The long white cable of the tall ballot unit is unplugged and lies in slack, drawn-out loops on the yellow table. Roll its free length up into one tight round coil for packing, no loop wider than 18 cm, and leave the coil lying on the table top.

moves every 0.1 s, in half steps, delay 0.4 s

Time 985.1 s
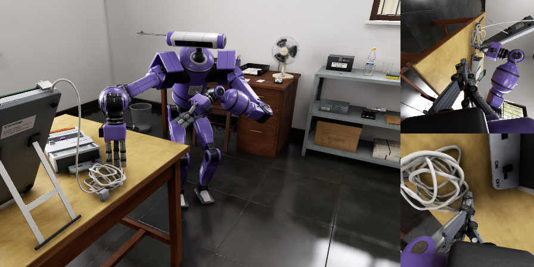C524 R418643506499598481479519596000e401600598 L479620564433541438485411457000e587633637

R500462511499514498500
R498454507499516498500
R498450505497516497500
R500448504497518497500
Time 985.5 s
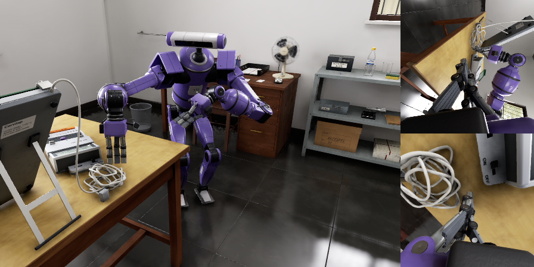C524 R417641511499598481484519597000e395599601 L479620564433541438485411457000e587633637

R499448503499518498500
R498452501499518498500
R497460497497520497540
R495470491497522497540
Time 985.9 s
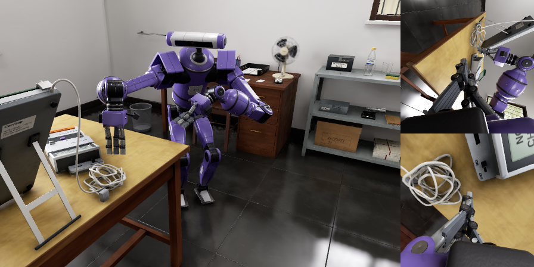C524 R417632512498598479494521598000e394596602 L479620564433541438485411457000e587633637

R493478486499524496540
R492486479498526494540
R489492476496526495540
R489494476497526497540
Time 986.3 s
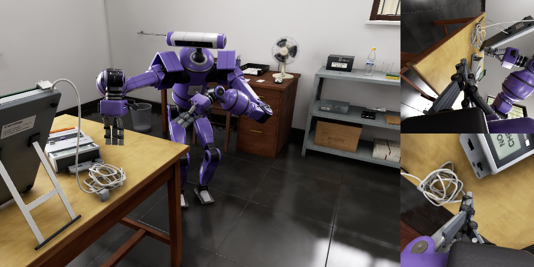C524 R416620512497597477511523597000e395592601 L479620564433541438485411457000e587633637

R491492476497528497540
R490492474496528495540
R488494474496528495540
R489492476497526497540
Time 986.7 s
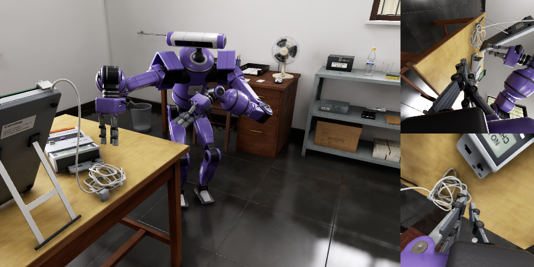C524 R414618507496597477531523592022e399591598 L479620564433541438485411457000e587633637

R491492476495526498540
R489492476494528496529
R489492476496528495500
R491492476497526497500
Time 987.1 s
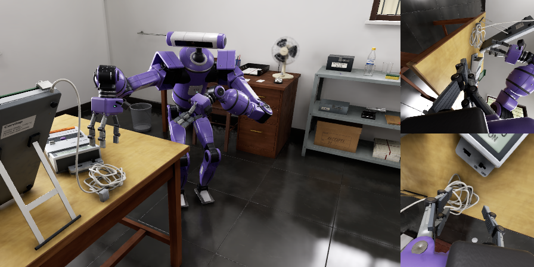C524 R412616502495597476551524583090e404589595 L479620564433541438485411457000e587633637

R492494477497524497500
R494496485497516499500
R496498495
hold
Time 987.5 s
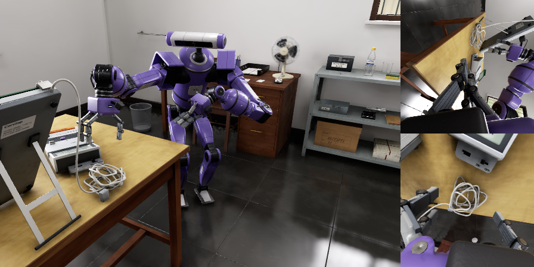C524 R410614497493596475567523570128e410586591 L479620564433541438485411457000e587633637

hold
hold
hold
hold
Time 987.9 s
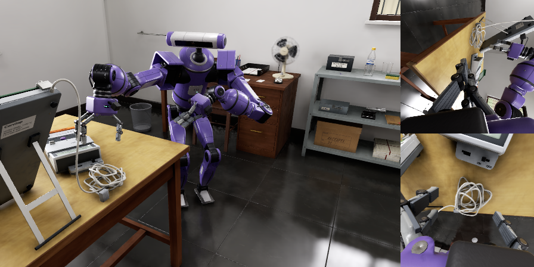C524 R409614494491596474574523563128e414583589 L479620564433541438485411457000e587633637

R500500500
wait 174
R503498501500498500482 L506500500500498500540
R508494504500496500500 L540500498502490499540
R514488508501492502500 L574500498504482499540
R524486513500488504500 L591500498503478497540
R531488516500484504500e481506507 L593500498503478497540
R546496519501480504473e481510511 L591502498503478497540
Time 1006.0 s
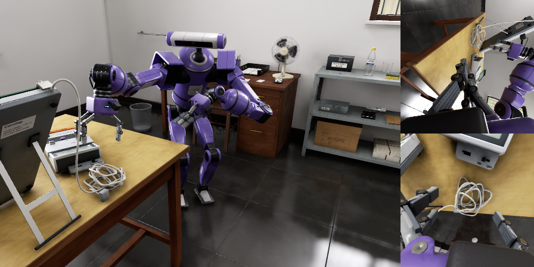C524 R409614494491596474574524564128e414583589 L480620564433541438485411457000e588633637

R564500523501476502500 L591502498503478497540
R576502527499474503500 L590500497502478499540
R581504528498472505500 L591500498504478499527
R585506528500470504500 L592502500503478497500
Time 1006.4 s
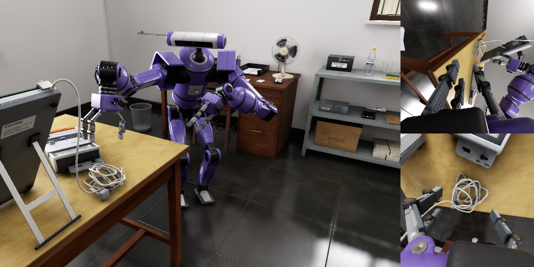C524 R413611496491596473568526568116e411585591 L495620564442543431490412454030e597633645

R588508530500470504500 L594504500503478497529
R588506530500470504500 L596510501506478498500
R588506530500470504500e511512496 L598512507506478498500
R588506530499470503500e514510493 L599516508506478498500
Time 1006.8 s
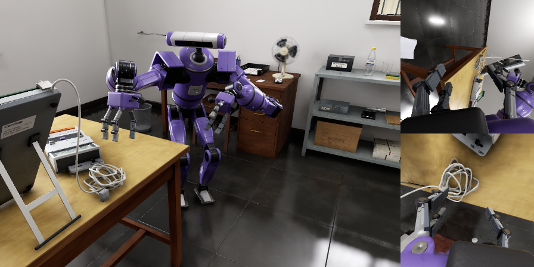C524 R429611503493595470551529581096e408590592 L518620564456546423497413450099e606631654

R586506530499470503500e518512491 L599516508506478498500
R586508532500470504500e524510489 L599518508506478498500
R586510532498472505500 L600518510506478498500
R585516535498474505500 L600518512506478498500
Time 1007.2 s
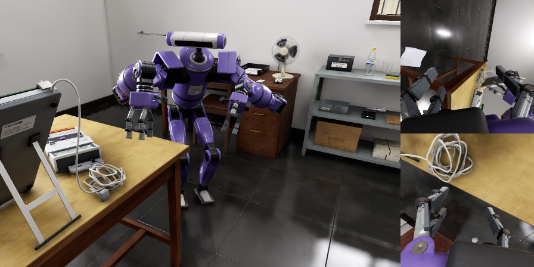C524 R448613509496594467530532590096e410594592 L539622565470549418504415447128e615628665

R584520537498476507500e520498491 L602518510506478500500
R582524538498476507500e516494492 L601518508506478500500
R581524541496476508500 L600516510506478498500
R584526542496476506500 L599518515508478497500
